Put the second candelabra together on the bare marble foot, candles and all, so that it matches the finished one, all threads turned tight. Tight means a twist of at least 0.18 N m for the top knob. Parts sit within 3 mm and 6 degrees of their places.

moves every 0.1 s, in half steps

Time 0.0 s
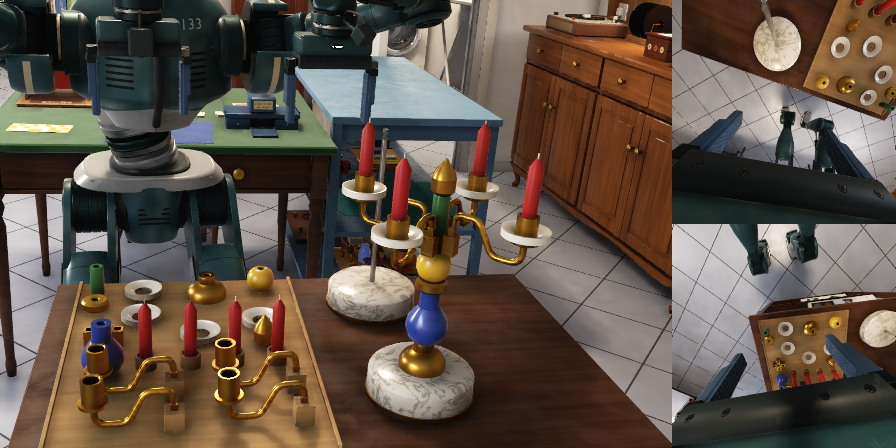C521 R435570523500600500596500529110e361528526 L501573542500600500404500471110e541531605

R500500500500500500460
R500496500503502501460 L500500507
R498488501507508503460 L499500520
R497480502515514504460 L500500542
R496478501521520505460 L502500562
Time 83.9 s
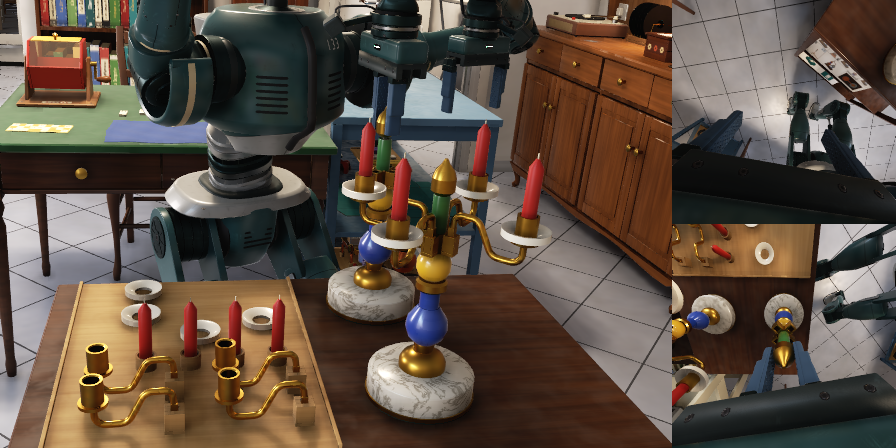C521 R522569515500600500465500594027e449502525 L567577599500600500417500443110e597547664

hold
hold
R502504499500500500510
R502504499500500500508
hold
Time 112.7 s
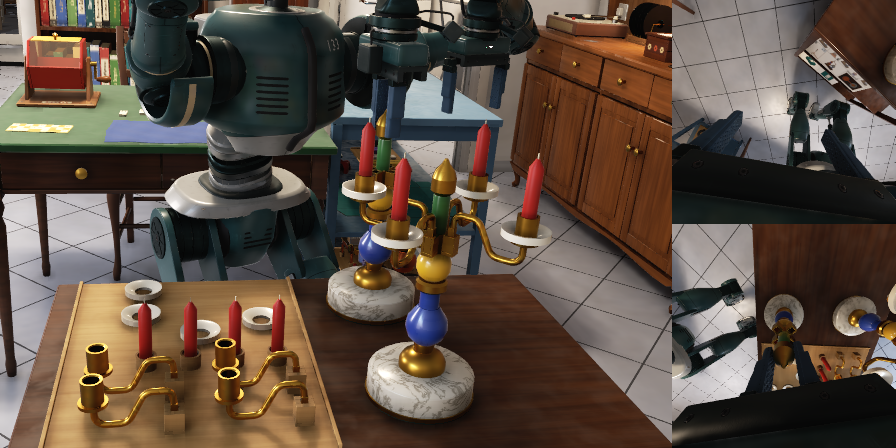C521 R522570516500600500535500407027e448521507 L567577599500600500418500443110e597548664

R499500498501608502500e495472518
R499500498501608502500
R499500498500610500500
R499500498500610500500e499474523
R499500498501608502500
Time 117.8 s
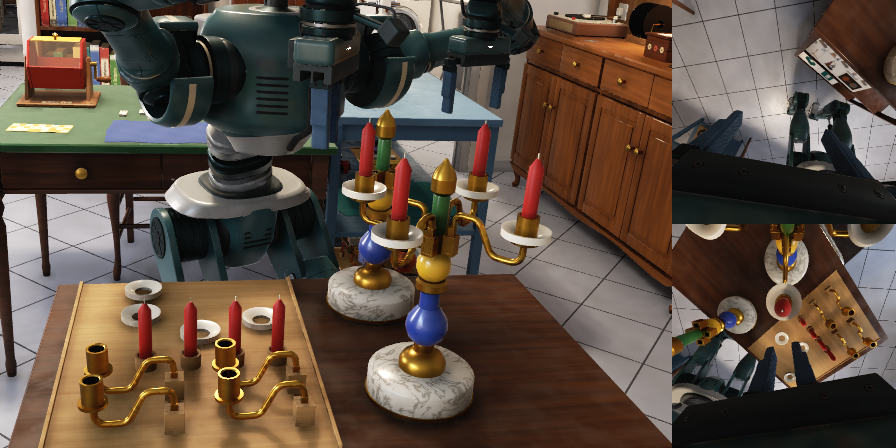C521 R500568477502600500472501404022e430526502 L567577599500600500418500443110e597548664

R461582430500472500500
R463586436499474498500
R464588437499474498500
R467588438497474499500
R467588438497474499500
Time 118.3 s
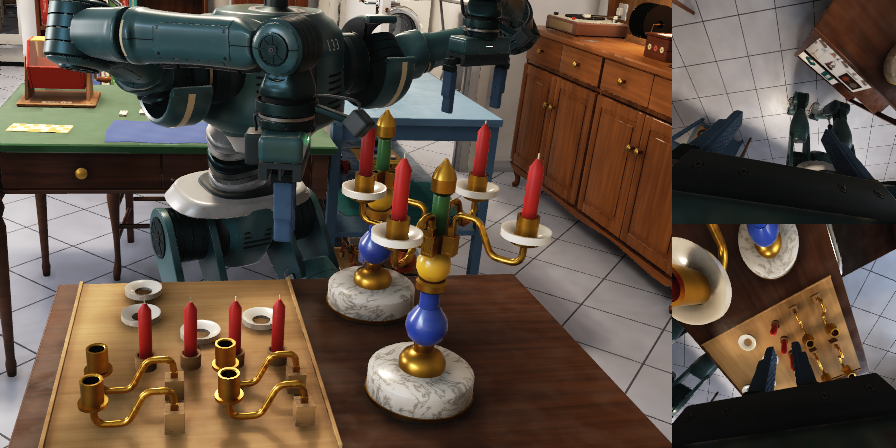C521 R490591459502600500497500400022e424539497 L567577599500600500418500443110e597548664

R466588441500474500500
R475588454500474500500e497534492
R483584468499476498500
R491562484499484498500
R497538495500492500500
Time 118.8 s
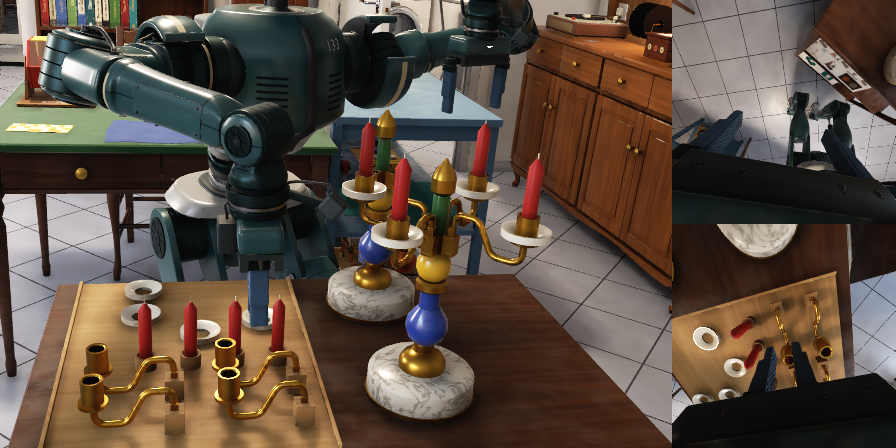C521 R484612450502600501517500401022e423549494 L567577599500600500418500443110e597548664

R500516500500496500500
R500504500
R500500500
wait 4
R506508501
R511518502
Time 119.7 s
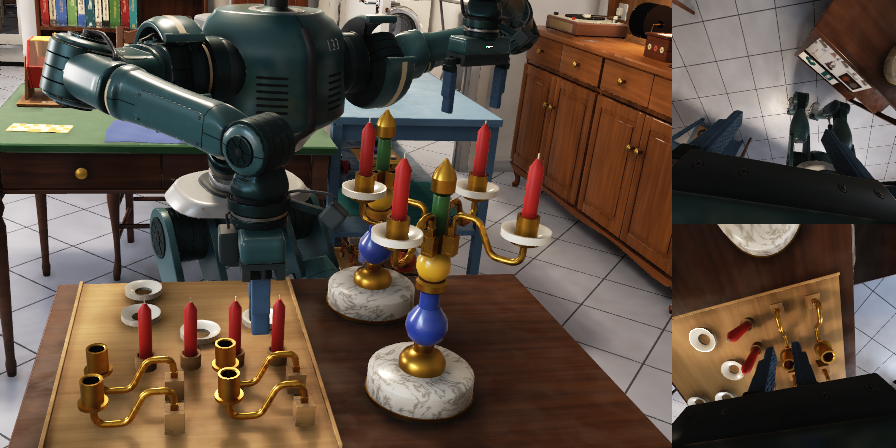C521 R485614450502600501518500402022e423550494 L567577599500600500418500443110e597548664

R521534505
R529548507
R531552506
R528546505
R521532505
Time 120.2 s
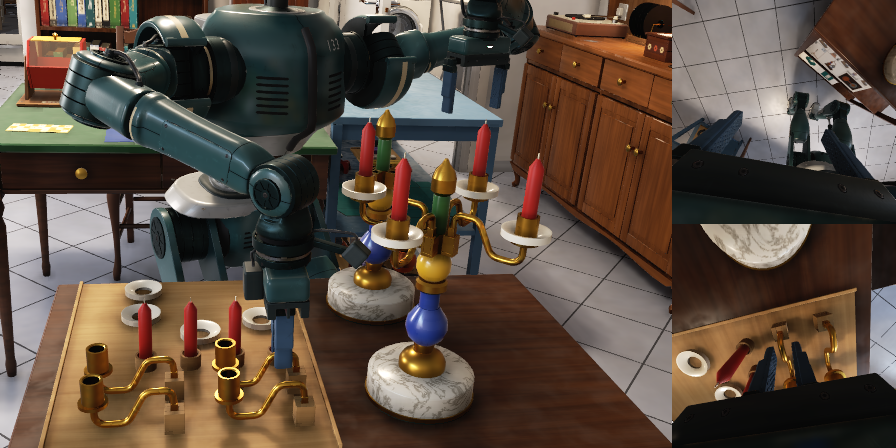C521 R492626452502600501518500402022e430555493 L567577599500600500418500443110e597548664

R511520502
R506512501
hold
hold
R500498500500500500477
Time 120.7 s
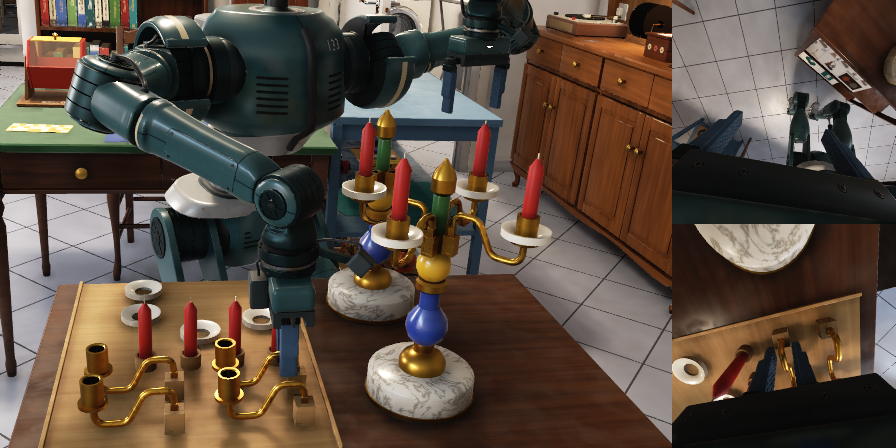C521 R493628452502600501518500402022e431557493 L567577599500600500418500443110e597547664

hold
hold
hold
hold
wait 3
R499488498
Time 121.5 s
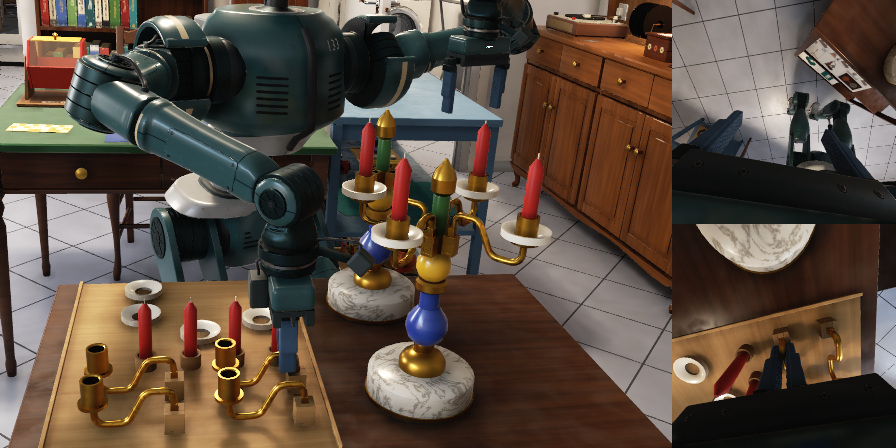C521 R493628452502600501518501402007e431557493 L567577599500600500418500443110e597548664

R499472498
R499450498
R499434498
R500414500
R501400502500498500500
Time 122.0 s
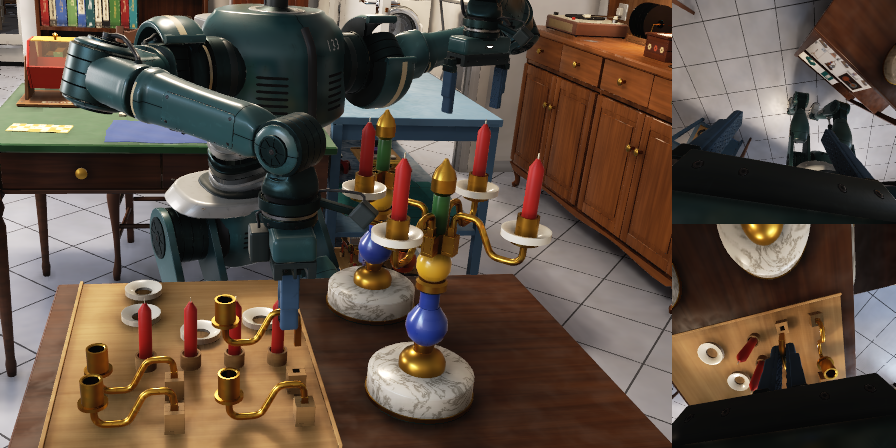C521 R493610452503600501518500402007e430551493 L567577599500600500418500443110e597548664

R500392500e501452512
R499392503500498500500e506450513
R500392510500494500500
R498396518501488502500
R497400534499478503500
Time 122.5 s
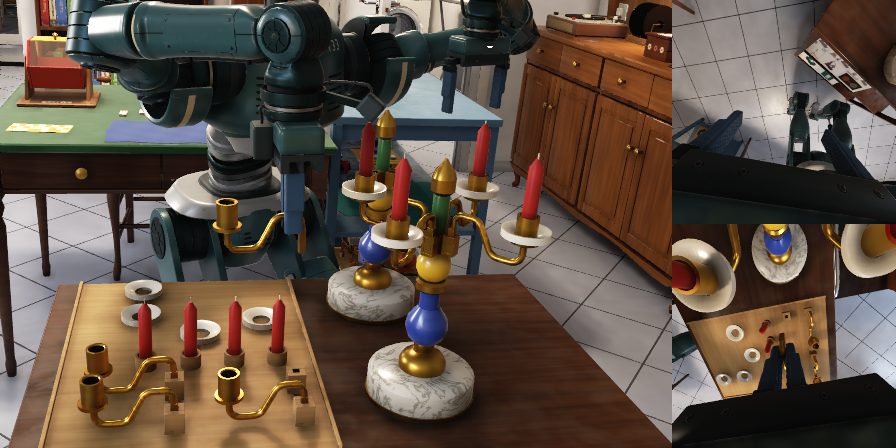C521 R493581455502600501525500403007e430538497 L567577599500600500418500443110e597548664

R497414546498470501500
R496436554500466500500
R495458557501464502500
R495474557501462502500
R497486556500462500500
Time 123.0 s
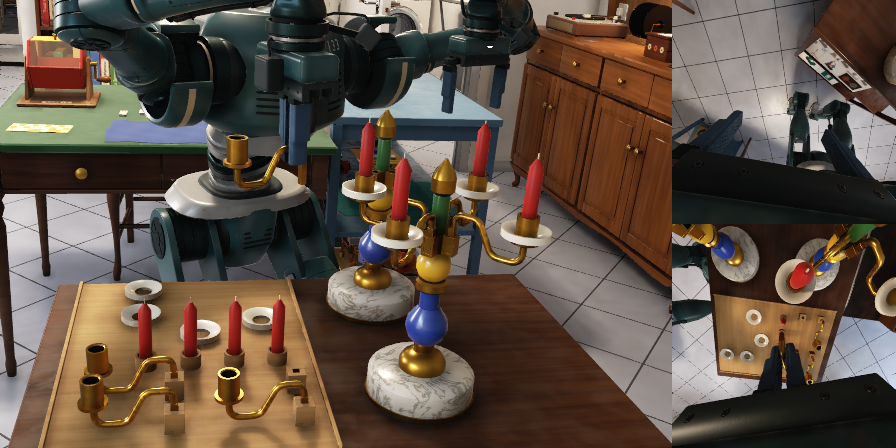C521 R492568470502600501555500417007e426532499 L567577599500600500418500443110e597548664

R497494556500462500500e475494505
R497498556500464500500e479494505
R497502556500464500500e482498503
R499502554501464502500e487500502
R501502550501462502500
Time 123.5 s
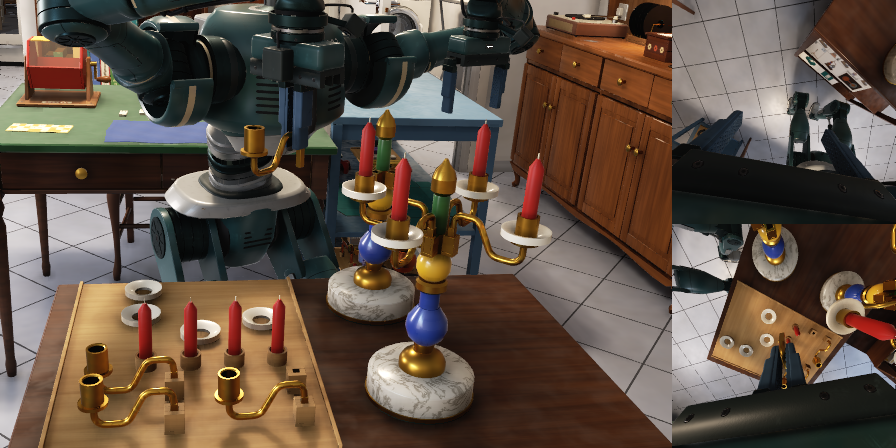C521 R492568485501600501581500441007e420531500 L567577599500600500418500443110e597547664

R506502547500462500500
R511502544500464500500
R514502541500464500500
R518502536498462501500
R523502533498462501500
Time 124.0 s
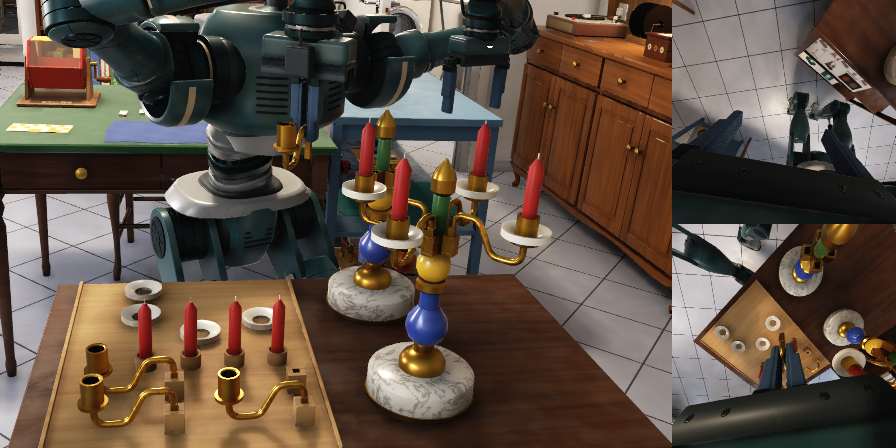C521 R495569496500600501596500473007e422531500 L567577599500600500418500443110e597547664

R525502529500464500500
R529502524500464500500e527494501
R534502521500462500500e533492502
R539502517500462500500
R542502515500464500500
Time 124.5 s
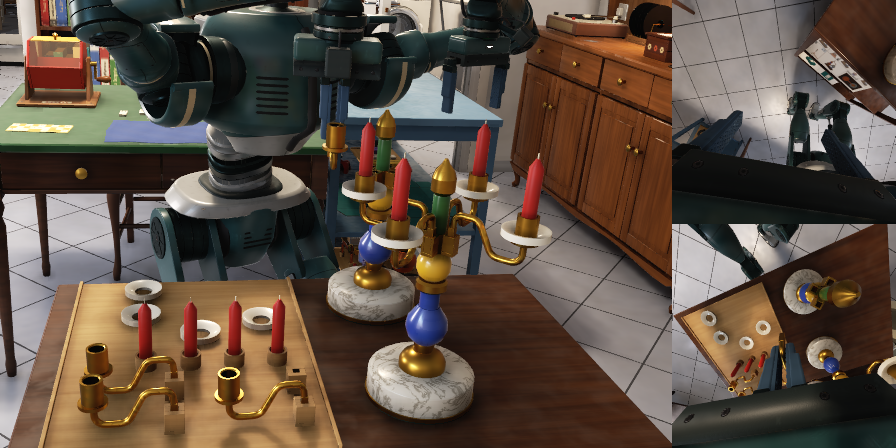C521 R504569501500600501600500508007e430530500 L567577599500600500418500443110e597548664

R546502510499464498500
R549502505499462498500
R553502502499464498500
R554502501500464500500
R556502500500462500500
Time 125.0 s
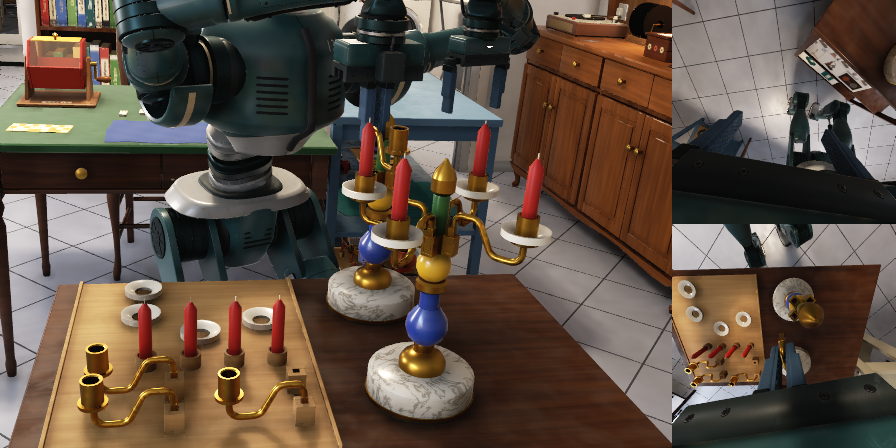C521 R518570503500600501591500541007e444531500 L567577599500600500418500443110e597548664

R558502499499462498500
R558502499499464498500
R555502499499464498500
R555502499499462498500
R556502500499464498500
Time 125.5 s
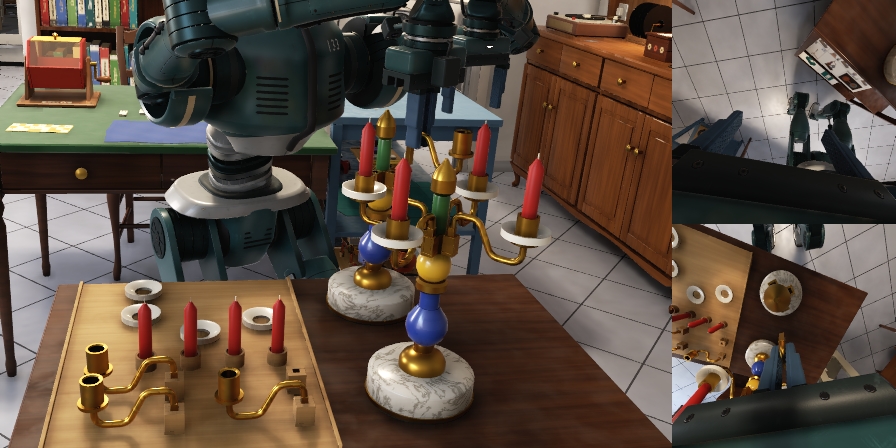C521 R534570502500600501571499570007e459533504 L567577599500600500418500443110e597548664

R553502500499466498500
R540502499499472498500
R528500498499482498500
R514500500
R503500501500498500500
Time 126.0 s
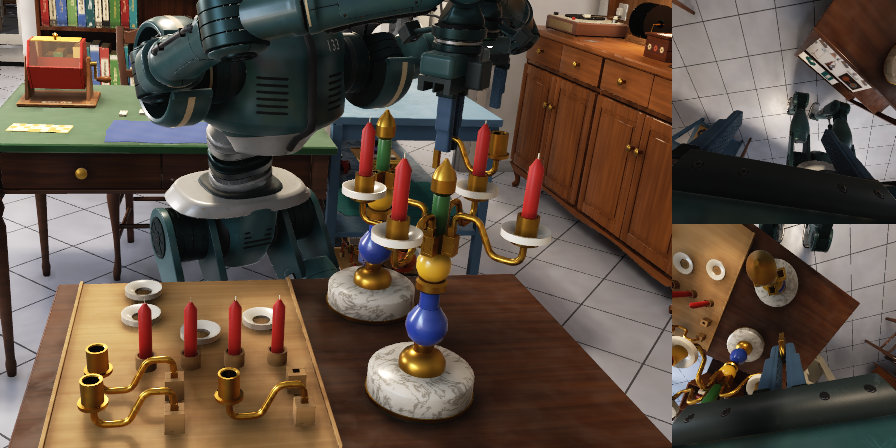C521 R542571502500600500557500582007e469534508 L567577599500600500418500443110e597548664

R500500500
hold
hold
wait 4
R492500506
R480500514
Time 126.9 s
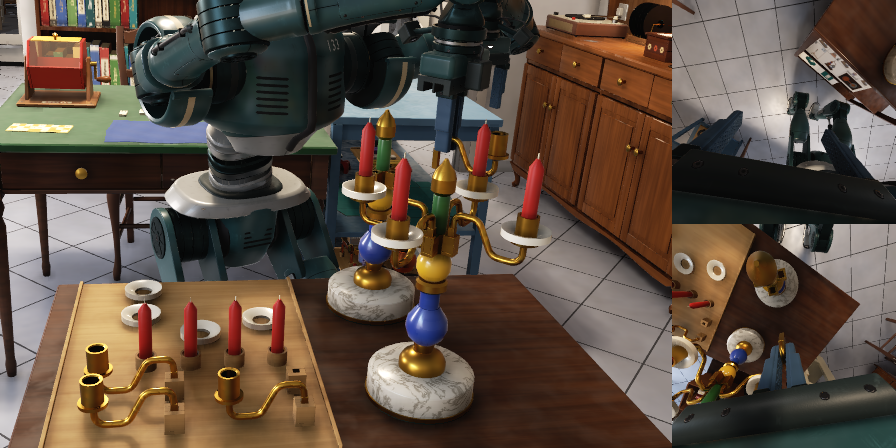C521 R541571502500600500557500582007e469534508 L567577599500600500418500443110e597548664

R464498522e460488484
R451498531
R451500534498500501500
R457504530
R472512519
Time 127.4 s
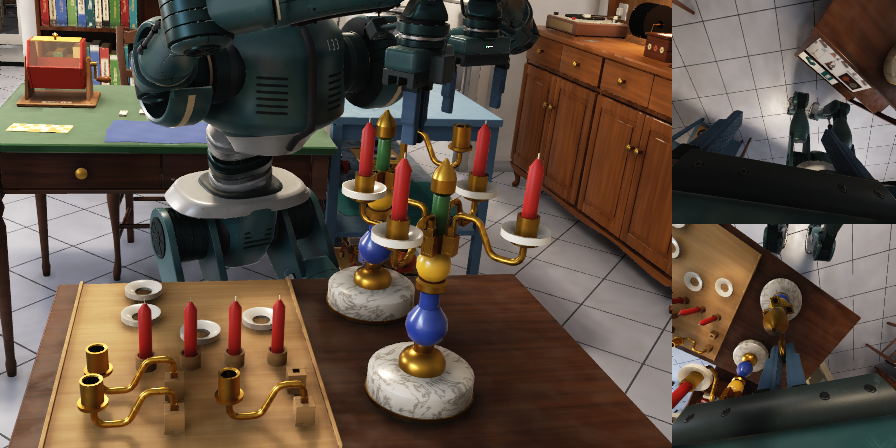C521 R530571510500600499557500582007e457533503 L567577599500600500418500443110e597548664

R485518510
R495522503
R500520500
R500518500
R500514500
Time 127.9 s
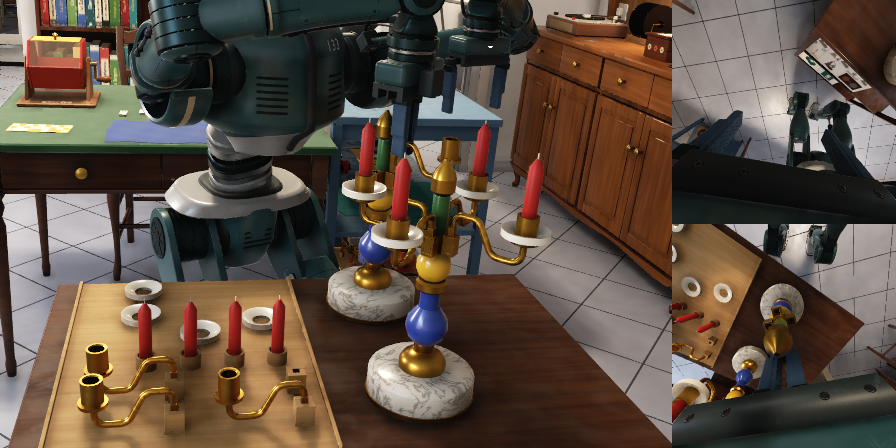C521 R528577511500600500557500582007e455535501 L567577599500600500418500443110e597548664

hold
hold
hold
R500508500
R500516500
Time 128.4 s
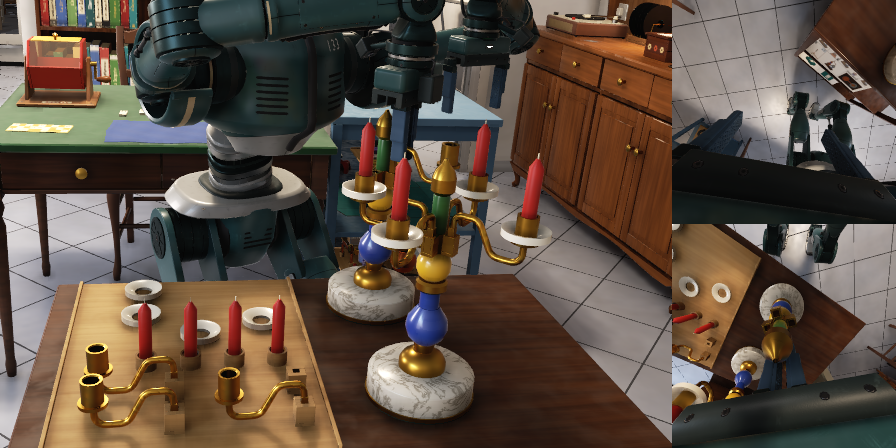C521 R528579512500600500557500582007e455536501 L567577599500600500418500443110e597548664

R500520500
R500516500
R500510500
hold
hold
R500504500500500500513
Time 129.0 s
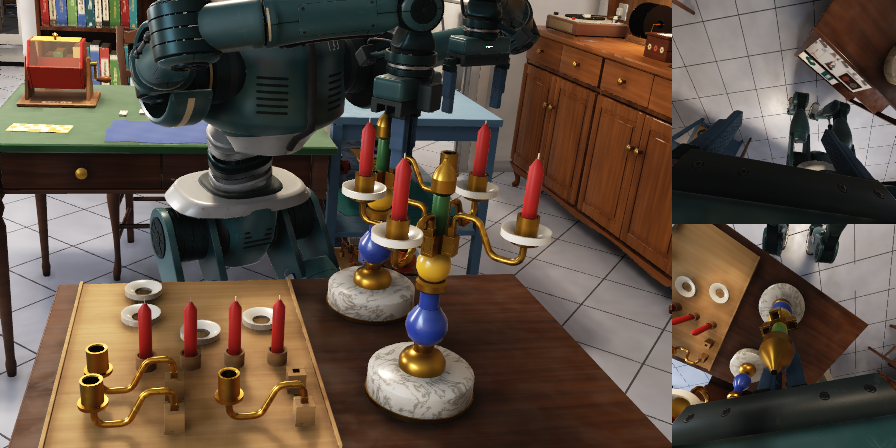C521 R528581512500600500557500582007e455537501 L567577599500600500418500443110e597547664

hold
hold
hold
hold
hold
R500488500500504500500
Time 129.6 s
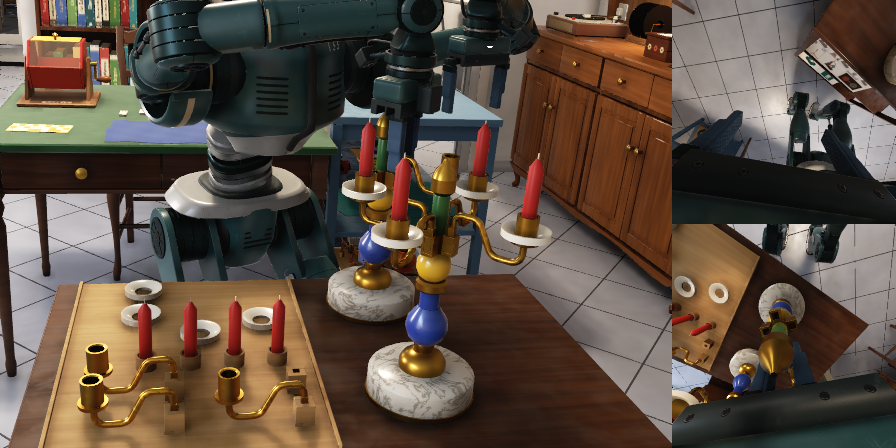C521 R528581512500600500557500582020e455537500 L567577599500600500418500443110e597548664

R500472500500510500500
R500446500500518500500
R499424498500526500503
R495410496500534500500e501452523
R490408492500536500500e494440531
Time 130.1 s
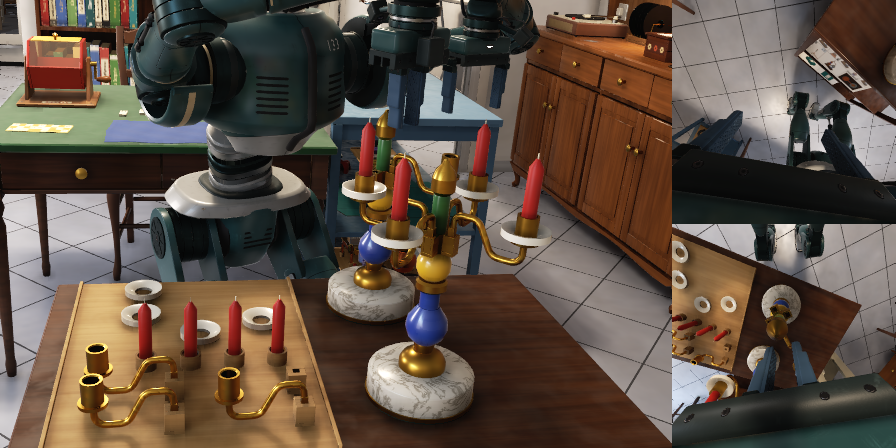C521 R528563511500600500575500566023e455529504 L567577599500600500418500443110e597547664

R480412485500538500500e484440530
R469424476501538502500e476446529
R459436465503538501500e467454523
R452446458500538500500e461462517
R443460449500538500500e454470510
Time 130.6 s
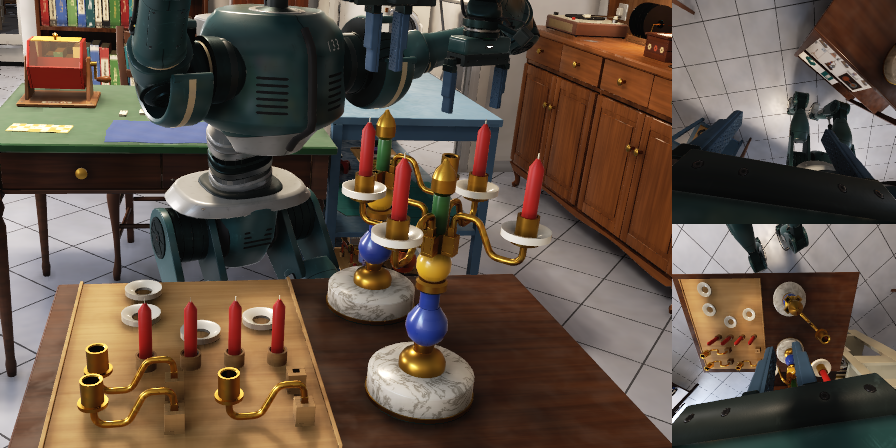C521 R517545502500600500593500536023e448516511 L567577599500600500418500443110e597548664

R433470442500540500500e448484502
R427482436500538500500e444490500
R421490431500538500500e440492500
R421498431500538500500e442500496
R421506431501538502500e445510491
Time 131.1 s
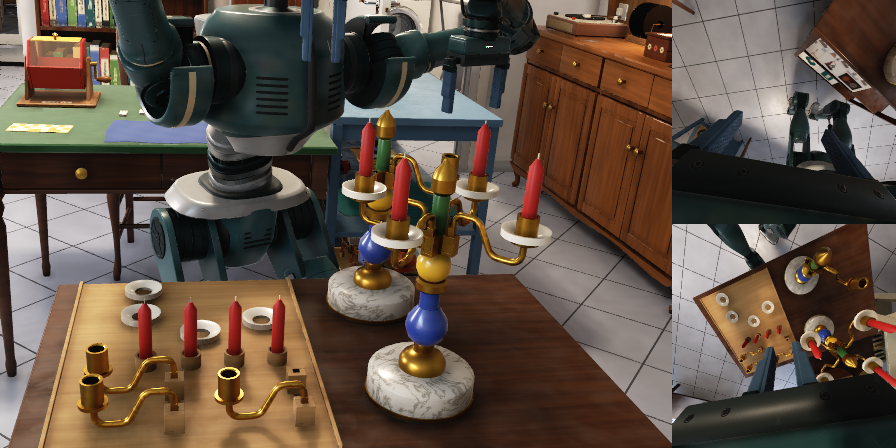C521 R496541484501600501600499500023e432513511 L567577599500600500418500443110e597548664

R421514431501538502500e449516489
R422522432498538501500e449518489
R423530434498538501500e452522490
R425536433500538500500e453524489
R427544433500540500500
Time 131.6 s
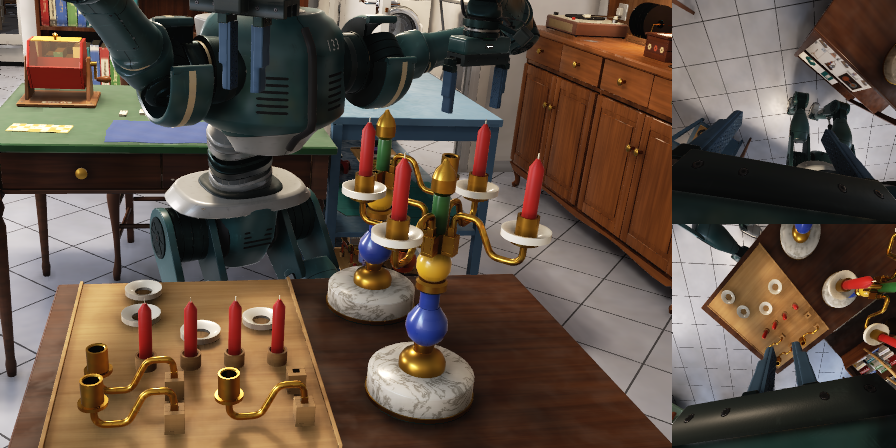C521 R475549466501600501593500464023e419518508 L567577599500600500418500443110e597548664

R429550435500540500500
R432556440500538500500
R434560443500538500500
R442564450500538500500
R449570455500538500500
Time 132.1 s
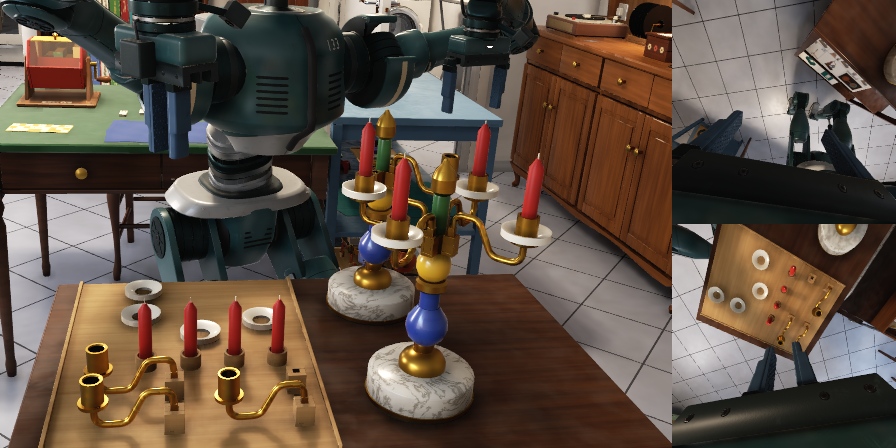C521 R457565451502600501574500433023e409528505 L567577599500600500418500443110e597547664

R457578462500538500500
R466582468500538500500
R473588475500538500500
R480594482500538500500
R488602489500540500500e480546492
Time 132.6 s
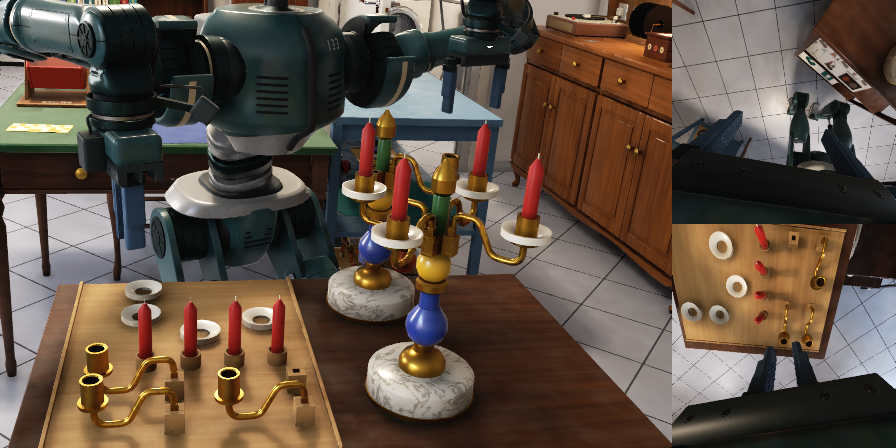C521 R449590444502600501545500411023e403538503 L567577599500600500418500443110e597547664

R494604495500540500500e483554490
R498596497500534500500e487550492
R501586497499530498500e492532496
R502562499499522498500e496518498
R501538502500514500500
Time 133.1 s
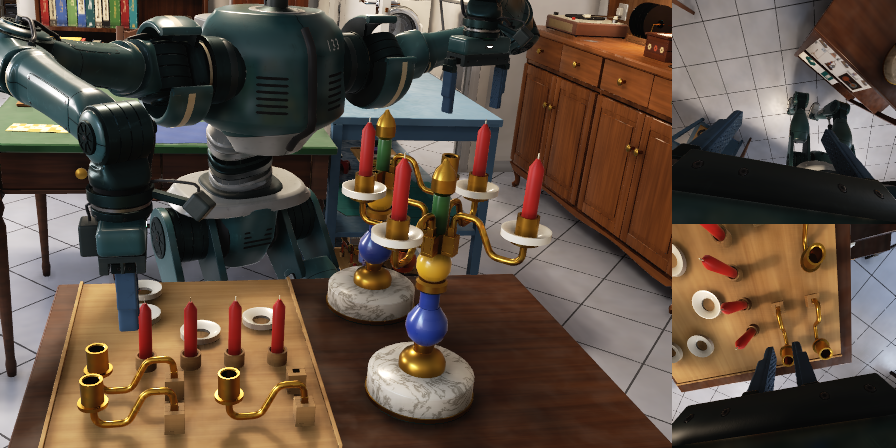C521 R449612444502600500519500402023e400548501 L567577599500600500418500443110e597548664

R501516502
hold
R500500500
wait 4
R504508499
R510518500
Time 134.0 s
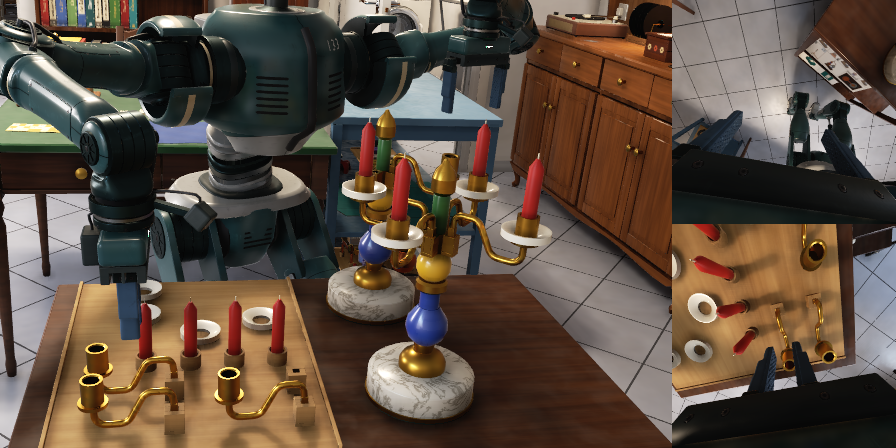C521 R449614444502600500518500402023e400549501 L567577599500600500418500443110e597548664

R521534502
R528548505
R529552504
R525546505
R519532504
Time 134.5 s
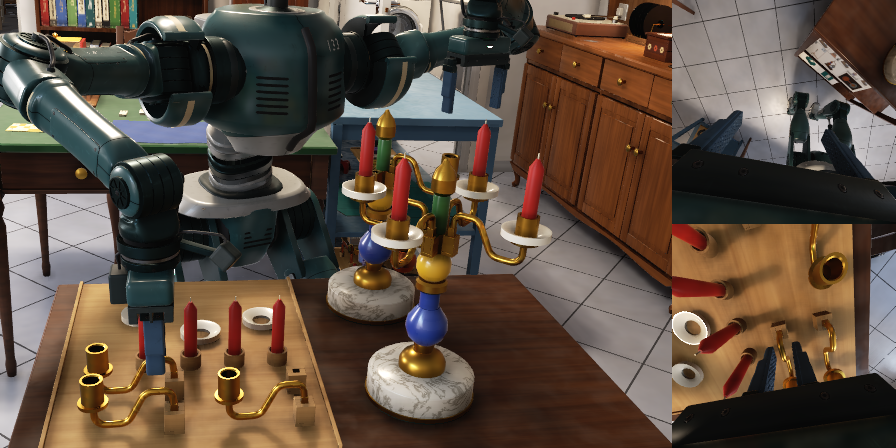C521 R456626445502600501518500402023e405552498 L567577599500600500418500443110e597548664

R512522504
R507510500
hold
hold
R498500501500498500477
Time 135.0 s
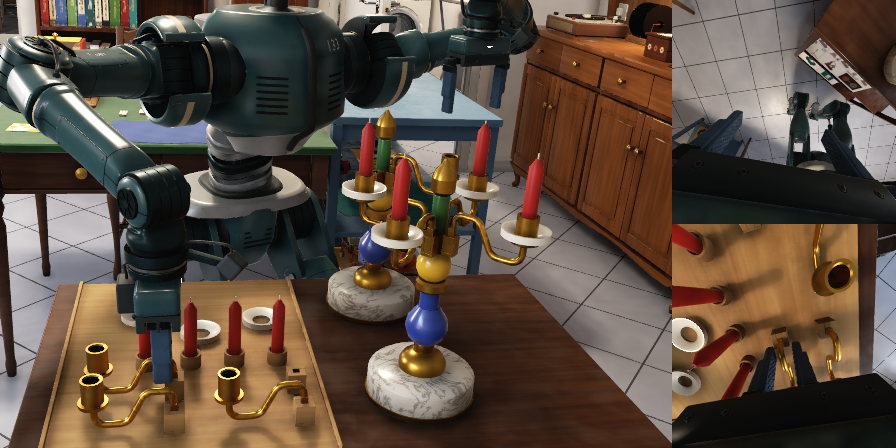C521 R457628445502600500518500402023e406553497 L567577599500600500418500443110e597548664

hold
R500500500500500500500
hold
hold
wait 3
R501486497
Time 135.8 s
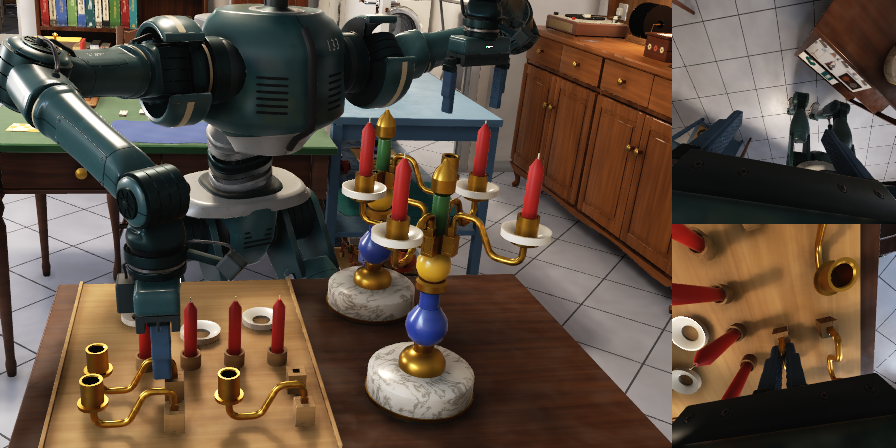C521 R457628445502600501519500402007e406553498 L567577599500600500418500443110e597548664

R501470497
R502448499
R506432505499498498500
R523428523500490500500
R541430542498482501500e503468505
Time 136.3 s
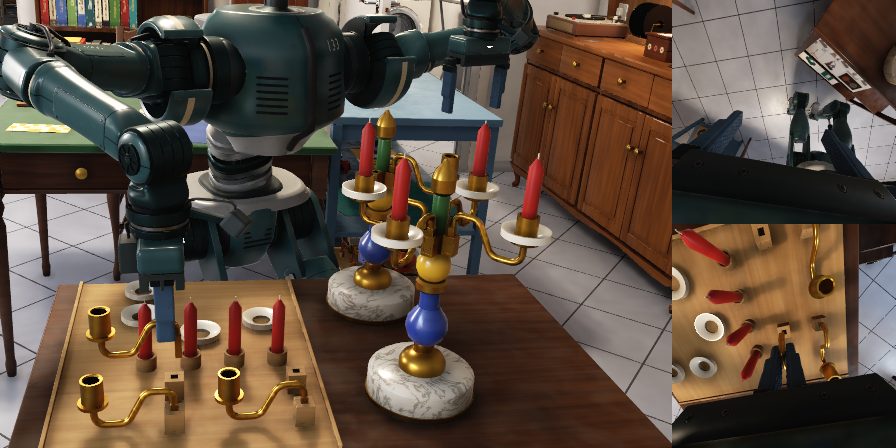C521 R459615447503600501522500402007e405549499 L567577599500600500418500443110e597548664

R557434558498474501500e511462505
R564440568501472502500
R569442572501470502500
R569442569501470502500
R568442570500470500500
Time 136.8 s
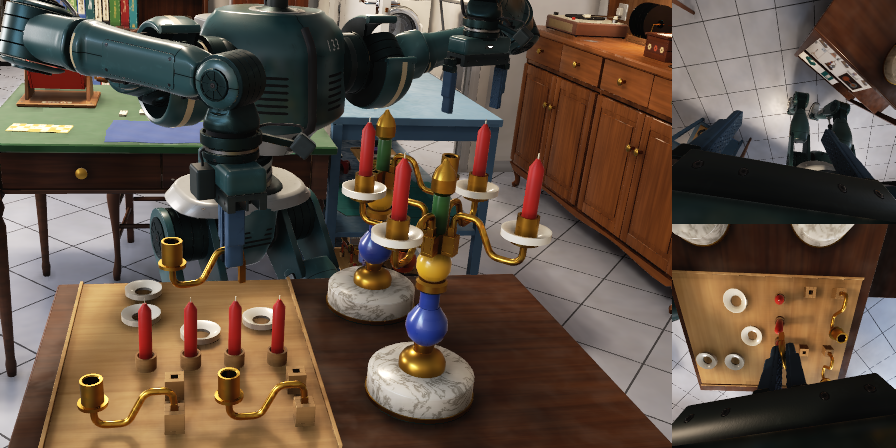C521 R477598464501600500546500411007e410540499 L567577599500600500418500443110e597548664

R568442570500470500500
R568444570500470500500e548460503
R569442569501470502500
R568442570498470501500
R567444568498470501500
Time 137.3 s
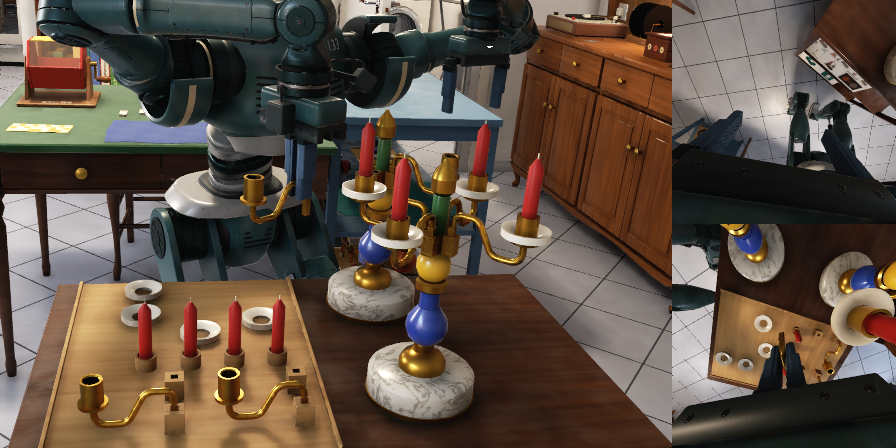C521 R495582483500600500569500428007e422530500 L567577599500600500418500443110e597547664

R562448564500472500500
R556454556500476500500
R540466540500482500500
R524478525500490500500
R511490509500496500500
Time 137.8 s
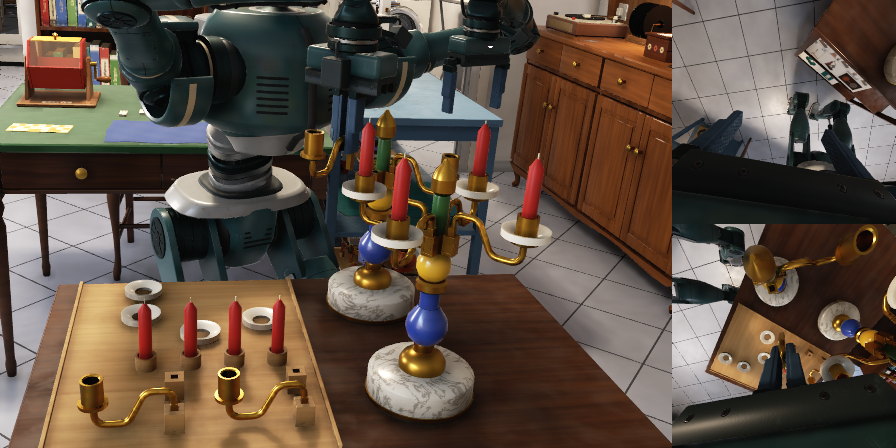C521 R508571496500600500582500442007e434525503 L567577599500600500418500443110e597547664

hold
R500500500
hold
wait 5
R505500507e503492505
R512500518
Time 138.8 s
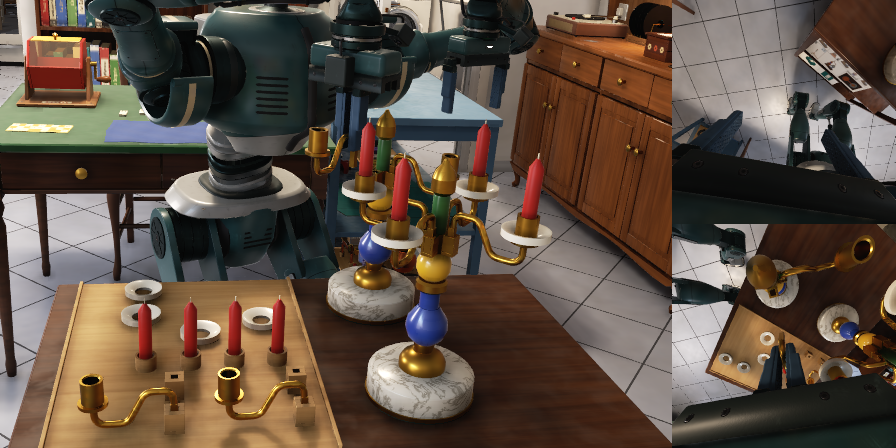C521 R509571497500600500582500443007e435524503 L567577599500600500418500443110e597548664

R524498535
R532500546
R533502548
R528504541
R518512526
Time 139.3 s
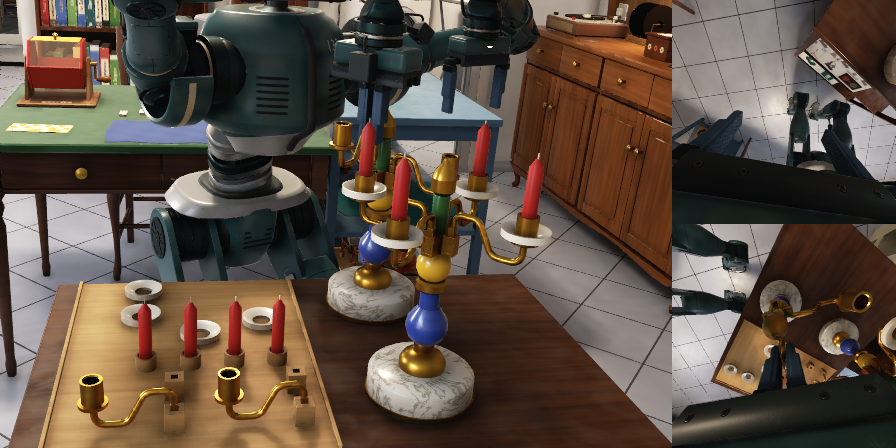C521 R517572508500600499582500443007e442522505 L567577599500600500418500443110e597548664

R509520513
R503522505
R501518502
R502516499
R499514498
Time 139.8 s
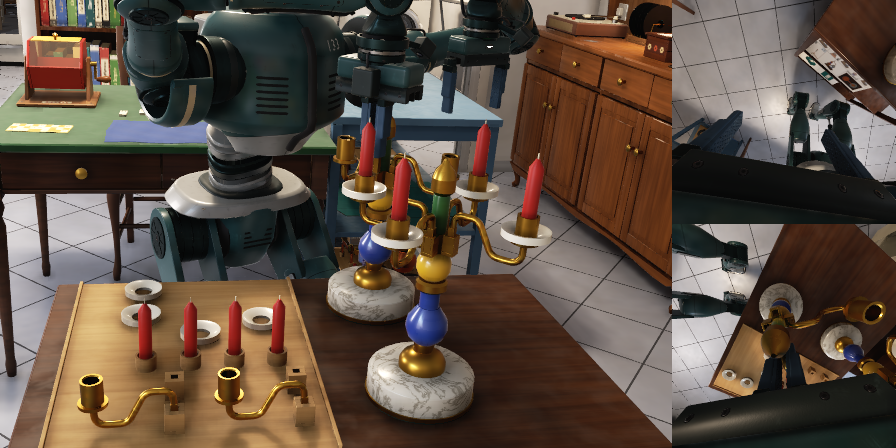C521 R518577509500600500582500443007e443524504 L567577599500600500418500443110e597548664

R499508498
hold
hold
R500508500
R500516500e500500500
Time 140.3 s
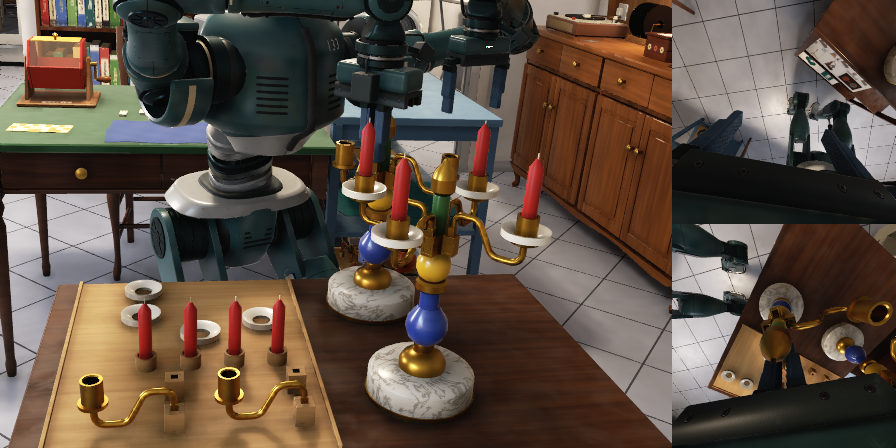C521 R518579509500600500582500443007e443524504 L567577599500600500418500443110e597548664

R500518500
R500516500
hold
hold
R500504500500500500513
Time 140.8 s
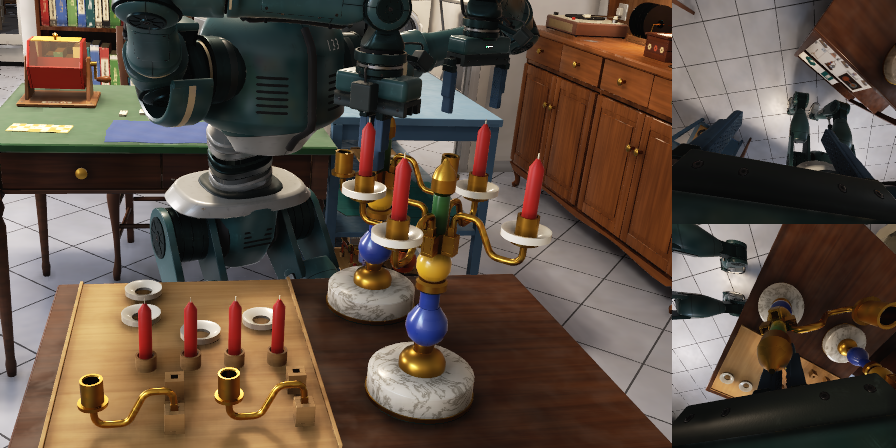C521 R518581509500600500582500443008e443525504 L567577599500600500418500443110e597547664

hold
hold
hold
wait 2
R499486498500500500503
R498470497
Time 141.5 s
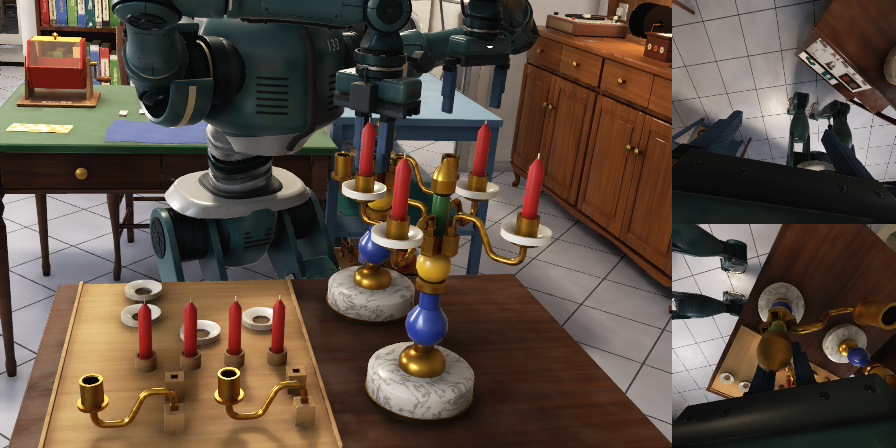C521 R518581509500600500582500443023e443525504 L567577599500600500418500443110e597548664

R492450488500502500500
R482438478500506500500
R465446456500512500500
R448464436500518500500e451494500
R437484422502522499500e443504495
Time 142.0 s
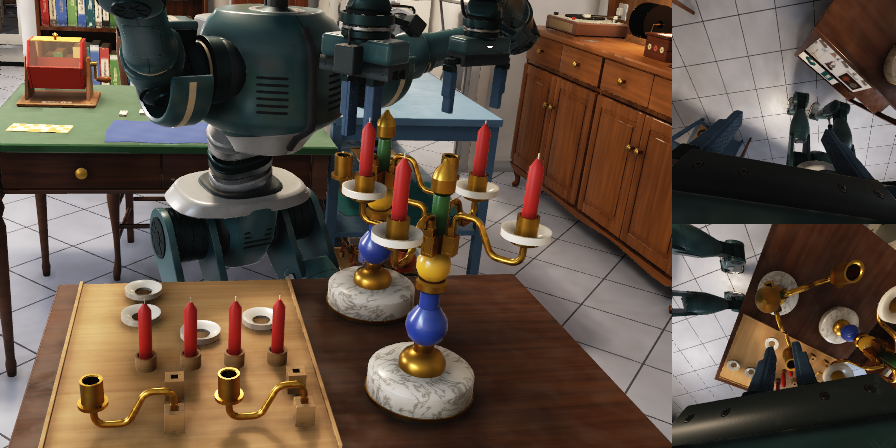C521 R511568500500600500577499436023e436522505 L567577599500600500418500443110e597548664

R433498417502524499500e443514491
R432508416501524502500e447520490
R431512414500522500500e453520491
R432518416500522500500
R435524416500524500500
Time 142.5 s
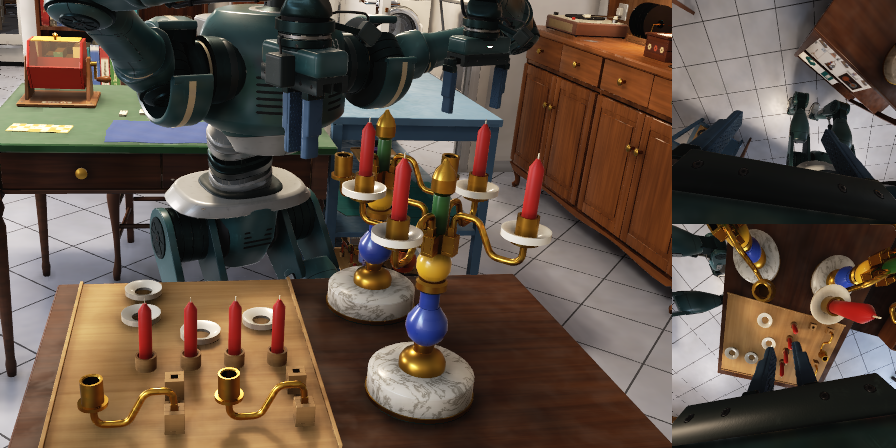C521 R492570477501600501561500421023e422527502 L567577599500600500418500443110e597548664

R435530416500524500500
R437536419500522500500
R438542421498520501500
R439548423498520501500e479524495
R442554426500520500500e484526494
